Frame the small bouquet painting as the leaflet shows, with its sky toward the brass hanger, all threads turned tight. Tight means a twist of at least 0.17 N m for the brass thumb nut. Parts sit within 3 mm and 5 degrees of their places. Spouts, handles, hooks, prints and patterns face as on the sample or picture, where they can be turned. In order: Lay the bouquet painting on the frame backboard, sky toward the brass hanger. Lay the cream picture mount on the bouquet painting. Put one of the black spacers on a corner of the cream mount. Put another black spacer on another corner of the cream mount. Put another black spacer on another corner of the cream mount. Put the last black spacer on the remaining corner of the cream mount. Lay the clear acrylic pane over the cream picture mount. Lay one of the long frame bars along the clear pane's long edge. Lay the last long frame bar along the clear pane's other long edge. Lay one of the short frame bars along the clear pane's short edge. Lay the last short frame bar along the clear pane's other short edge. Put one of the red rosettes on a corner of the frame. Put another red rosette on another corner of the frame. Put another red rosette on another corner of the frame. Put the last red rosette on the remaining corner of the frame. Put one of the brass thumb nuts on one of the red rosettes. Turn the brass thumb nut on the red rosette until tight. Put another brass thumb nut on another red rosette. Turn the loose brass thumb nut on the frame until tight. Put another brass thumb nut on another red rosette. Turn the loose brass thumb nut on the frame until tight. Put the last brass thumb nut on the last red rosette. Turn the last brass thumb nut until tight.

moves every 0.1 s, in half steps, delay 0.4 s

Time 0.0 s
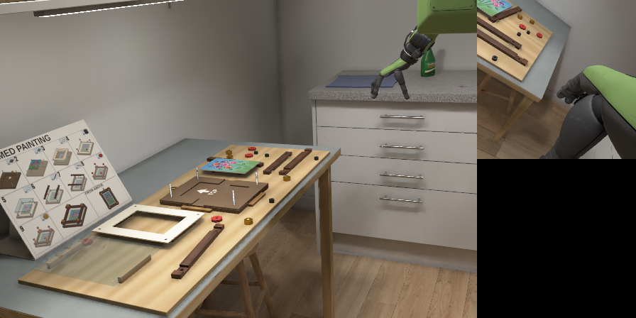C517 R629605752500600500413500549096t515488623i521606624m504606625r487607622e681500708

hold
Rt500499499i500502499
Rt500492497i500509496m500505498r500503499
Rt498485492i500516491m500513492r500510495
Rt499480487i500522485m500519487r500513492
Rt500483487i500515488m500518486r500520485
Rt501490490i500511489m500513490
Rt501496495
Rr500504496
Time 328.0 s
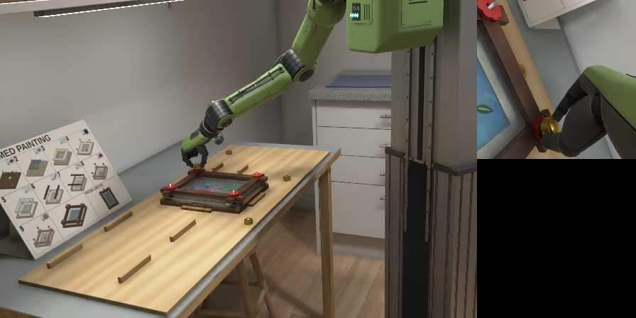C517 R454638693504590543400500509009t517530624i515563625m506545562r490543556e541561688

R494500505486574506500
R496500507483596507500
R496498507484606510500
R498498508488608513500
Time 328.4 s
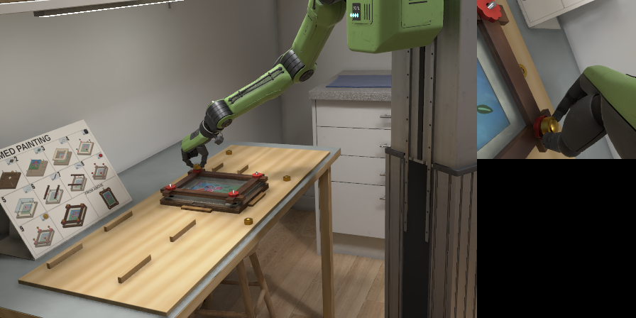C517 R454638693508591541402500519009t515530624i515563625m506545562r490543556e539562685

R500498508492610512500
R500498506496610511500
R501498504498602512500t505518495
R501500504501592511500
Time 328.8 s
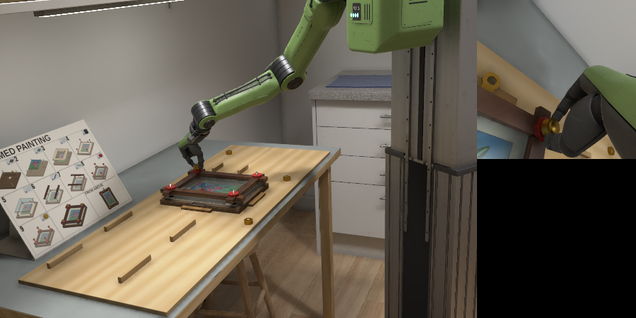C517 R454638693522596518437500578009t513530624i515562625m506545562r490543556e527565674

R503498503501568509500
R502498501501532504500
hold
hold
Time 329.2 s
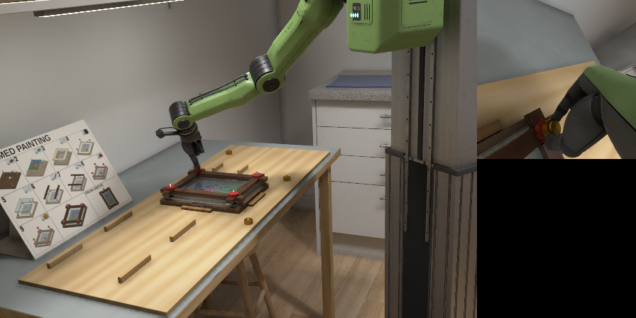C517 R454638693520598498509500600009t512530624i515563625m506545562r490543556e508560661

R499500502499476497500t505513496i502489496
R497500501498448493500t501505499i500496499
R498500499499424491500t499499500i500501500
R498500499500410492500t498498500i500502500
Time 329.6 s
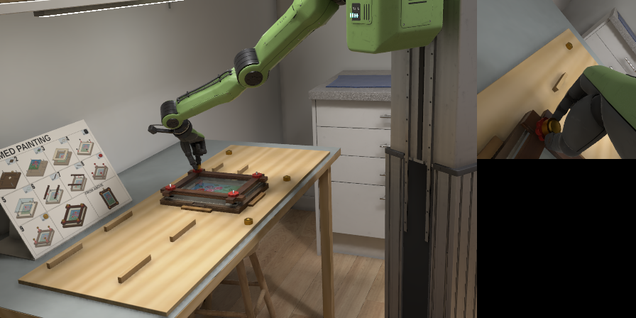C517 R454638693517598495531500595009t513530624i515563625m506545562r490543556e504557658

R499500497503402490500t498497500i500503500
R501502496505400489500t499498500i500503500
R502502494508398488500t499499499
R502504492512398487500
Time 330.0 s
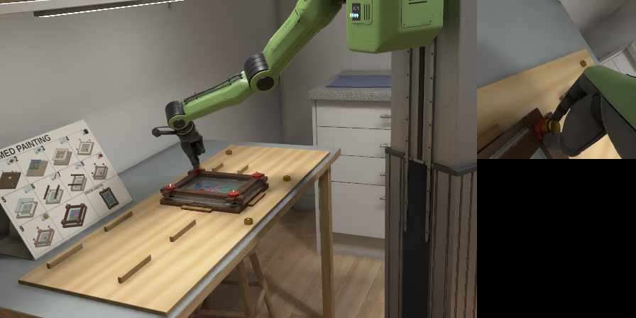C517 R454637693522597503489500599011t515529624i515564625m506545562r490543556e518564668

R502504492516400490500t501499500i500501500m500499505r500498504
R504504493517400493500m500499506r500497506
R506502494520400496500m500501507r500497507
R508504494521402500500t501500500m500501505r500499506
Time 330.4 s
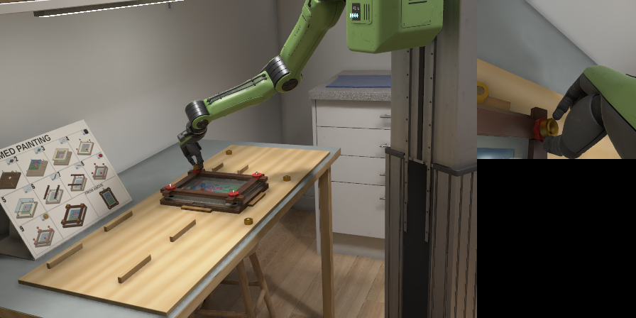C517 R454637693521595524424500566015t513526624i515567625m506545562r490543556e533565680

R509504497520402504500m500501504r500500504
R511504499521402507500
R511506504523404513500m500500502r500500501
R511506504523410520500r500500501
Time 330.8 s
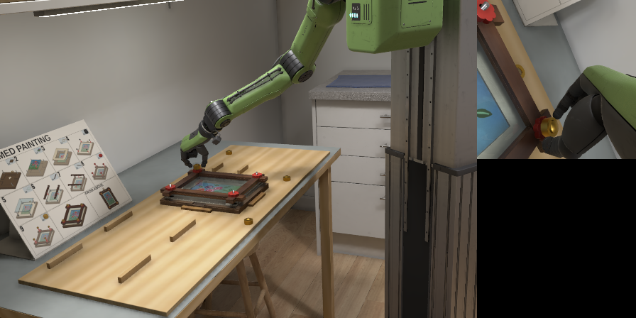C517 R454637693498589546400500496017t514525624i515569625m506544569r490540562e543559691

R509506505523418528500m500500502
R510504503522430536500
R508500500514456528500m500499501
Rm500499501
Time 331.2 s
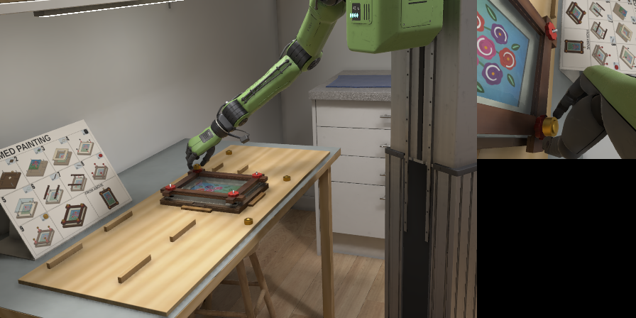C517 R455638693458579545428500431017t515525624i515569625m506545572r490540565e548553697

hold
R501500498500500500500
hold
Rt500503500i500497500
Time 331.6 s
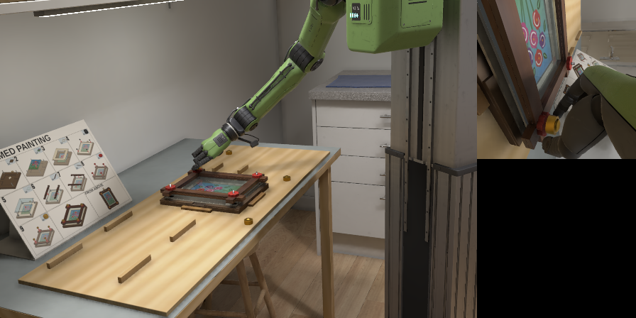C517 R455638693428562530462500407016t515525624i515569625m506544573r490540566e549555696

Rt500504500i500496500
Rt500504500i500496500
R500500500499502497500t500504500i499500500
R500500500499504497500t500499500i500499500
R496498499495512490500t501505499i501492498m500500499r500500499
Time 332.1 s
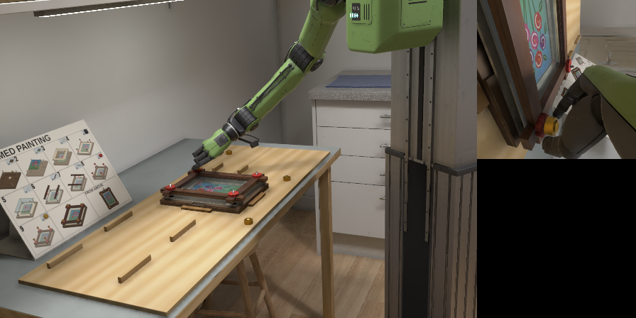C517 R455638693427562530462500407014t515526624i515567625m506544574r490540566e549555696

R494496498491526482500t501511497i502485496m500500497r500500497
R490496497485550474500i502488497
R491496495480570471500t501512497i502489497m500500497r500500497
R490494497476586476500m500500497r500500497
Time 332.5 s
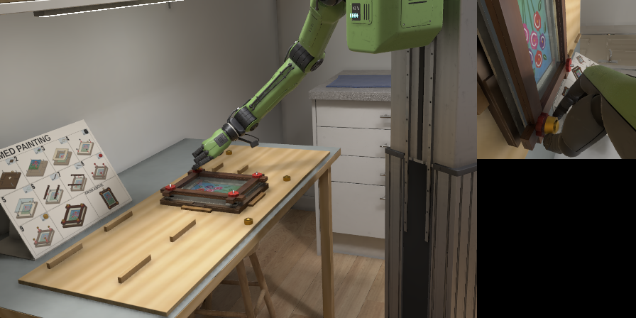C517 R455638693429564531460500408012t515529624i515567626m506544574r490540566e549555696

R490496499476594484500t502509498i501492498m500500497
R490496499476598488500t502507498i500494498m500500497r500500497
R491496501479600493500i500494499m500500497r500500497
R492496504480600498500t502509497i500493498m500500497
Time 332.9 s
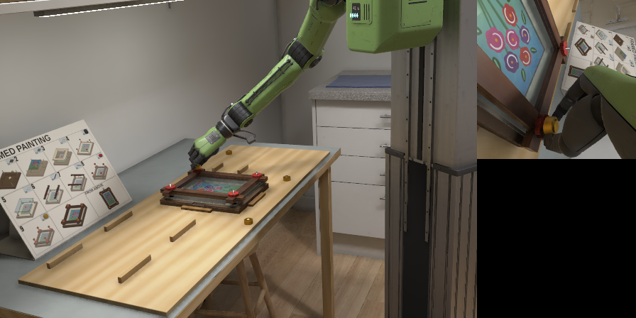C517 R455638693459579545427500432009t514530624i516563625m507544570r490540563e547553697

R492496504480602502500t502511497i501491497m500500497r500501498
R494496506481602507500t502512497i502489497m500500497r500501498
R496496507482602509500t502514496i502487496m500501498
R498496508486600510500t503516495i502486496r500501499
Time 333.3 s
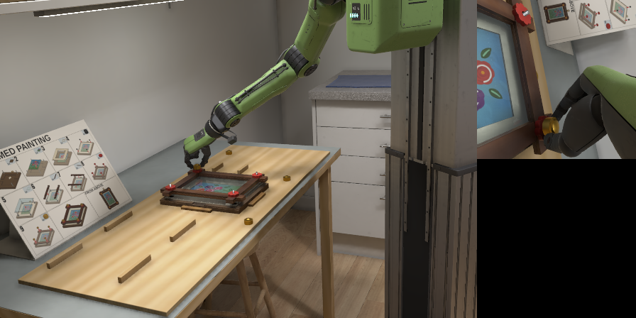C517 R454638693499589545400500499009t514530624i515564625m507544567r490540559e541561688

R498498508490600512500t503517495m500501499
R500496508495602511500t504517495r500501499
R500496506497602510500r500501499
R500498506501594511500
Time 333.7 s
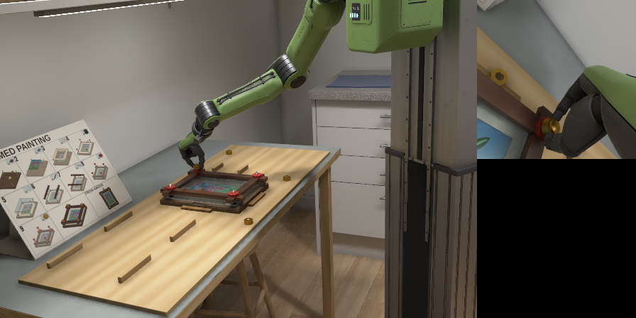C517 R454638693521595523427500568009t514530624i515563625m507544563r490541557e530565676

R501498504501586511500
R503498503501568509500
R503498503501534504500
R501498503
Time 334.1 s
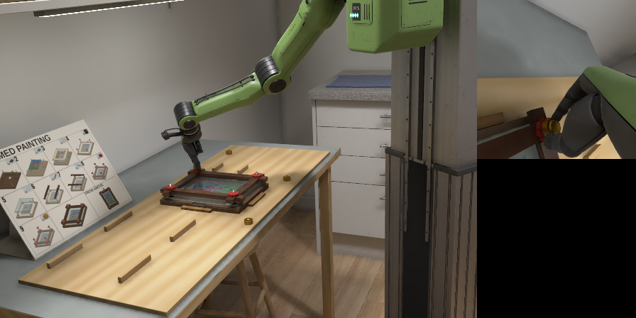C517 R454638693522598501493500600009t514530624i515563625m507545563r490543556e513562664

Rt504513496i502488496
R501498503500500500500t504515495i502486495
Rt504516495
Rt503517495
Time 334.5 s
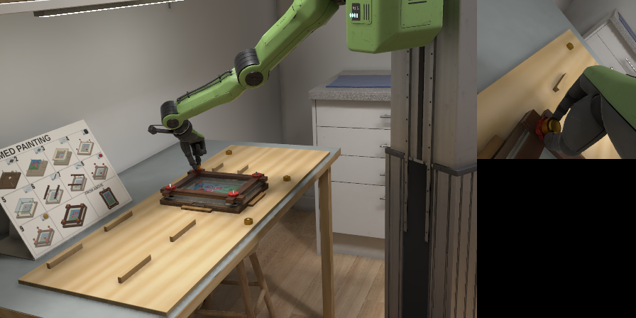C517 R454638693517598495531500595009t514530624i515563625m507545563r490543556e504557658

R499498502500488500500t502510498i501493498
R497498501499466496500t500501500i500499500
R498498499498440493500t500499500i500501500
R498500499499418491500t500498500i500503500
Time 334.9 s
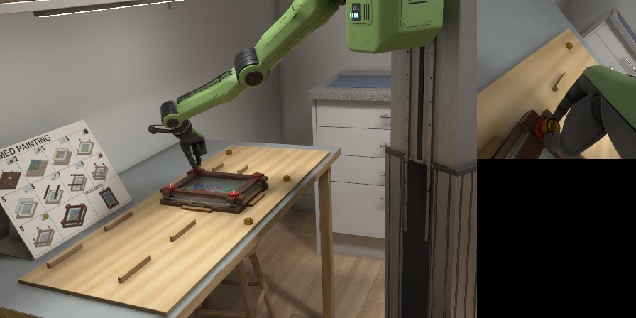C517 R454638693517598495531500595009t515530624i515562625m507545563r490543556e504557658

R501502496501406490500t500498500i500503500
R502502494504402489500t499499499
R502502494505400489500i500501500
R500502492510400488500i500501500m500499505r500498504
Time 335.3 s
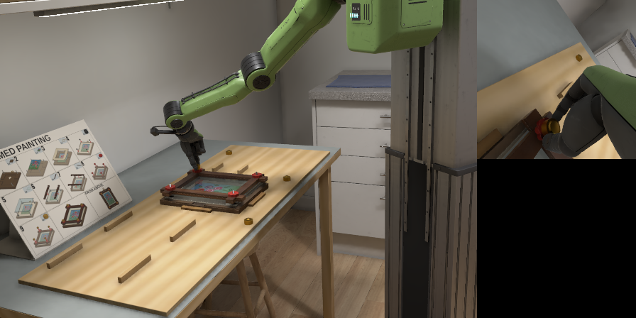C517 R454637693521598500499500600012t516527625i515564625m507545563r490543556e516563666

R501504490512400489500t500499500i500501500m500499507r500498506
R502504492516400490500m500498507r500497506
R506504494519400493500i500501500m500500505r500499506
R508504494520400498500m499500505
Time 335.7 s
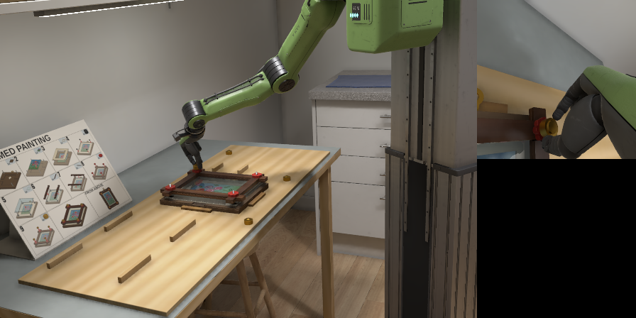C517 R454637694522595521432500574015t515526624i515567625m507545563r490543556e531565678

R509504497521402500500m499500502r500500503
R509504499522402505500m500500502r500500502
R511504499522402511500m500500502
R510506501522406515500
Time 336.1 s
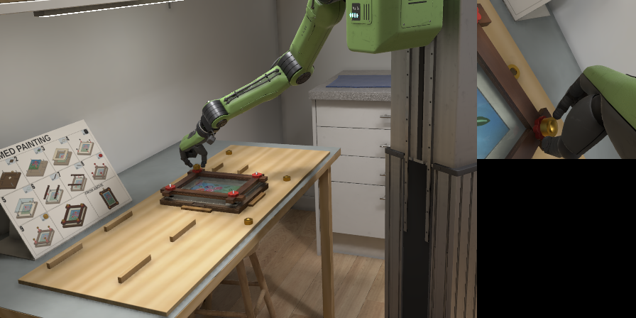C517 R454637693503590544400500507016t515525624i515568625m507543571r490540563e542560690

R511506504522414524500
R509506505523422532500
R510504503519440533500
R506500500510468520500
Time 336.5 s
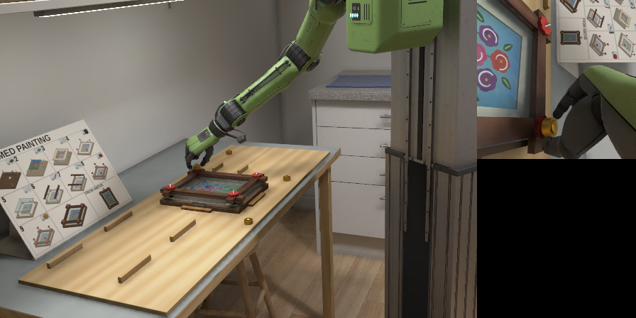C517 R455638693464581547421500439016t515525624i515569625m506543574r490540566e548553697

hold
hold
hold
Rt500504500i500496500
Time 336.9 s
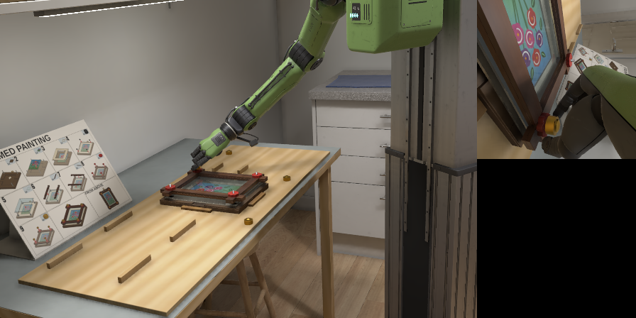C517 R455638693429563531461500408016t515525624i515569625m506543574r490540566e549555696

hold
Ri500496500
R500500500499504497500t500503500i500496500
R496498499495514490500t500503500i500501500
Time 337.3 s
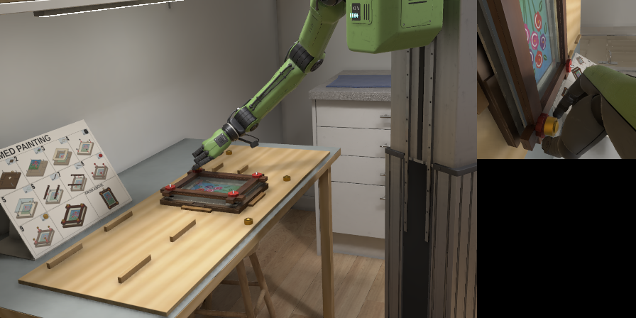C517 R455638693428562530462500407015t515526624i515568625m506543574r490540566e549555696

R494496498490530480500t500499500i500499500
R490496497483552474500t501505499i501493498m500500499r500500499
R491496495477572472500t501511497i502486496m500500497r500500497
R491496495476586476500t501514496i502485495
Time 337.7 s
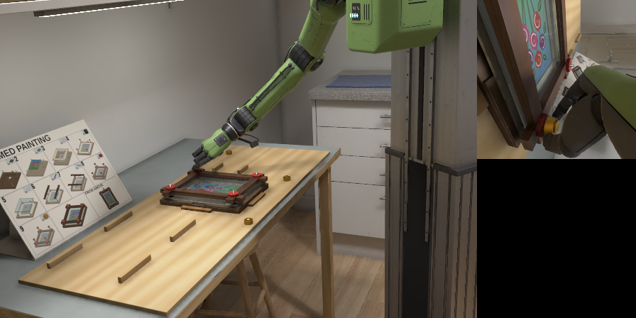C517 R455638693431565532458500409011t515529624i515566626m506543574r490540566e549555696

R490496497476594484500t502512497i501489497m500500497r500500497
R492494500478598491500t502513496i501488496m500500497r500500497
R492494500479602493500t503515495i502486496m500500497
R491496501480602498500t503516495i502485495m500500497r500500497
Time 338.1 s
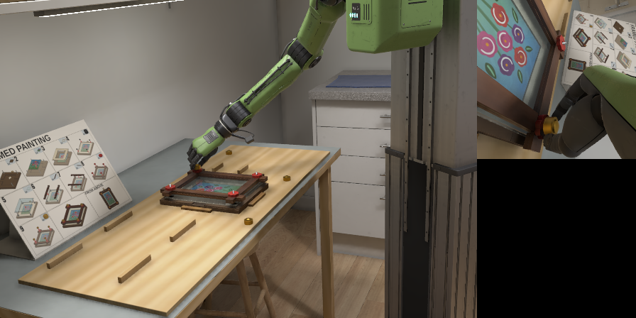C517 R454638693465582546420500440009t514529624i516564625m506543572r490540563e547554697

R492496504480600504500m500500497r500501497
R494496505481600507500m500500497
R496496505482602509500
R498496508486602510500m500500497r500501498
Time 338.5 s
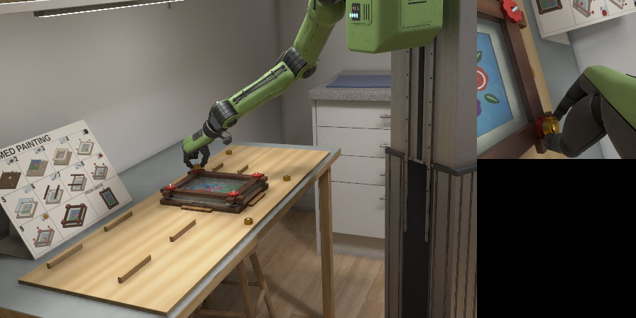C517 R454638693504590543401500510009t514530624i516563625m506543569r490540560e541561688

R498496506490602512500
R500496506495602511500
R501496504497600510500t504516495i502486496m500501498r500501499
R501496504501594511500
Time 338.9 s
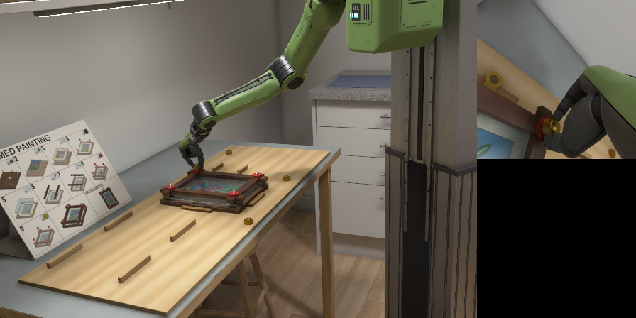C517 R454638693522596519435500576009t514530624i515563625m506543566r490541558e529565676

R501496503503586511500
R504496501501564509500
R502498501501532504500
hold
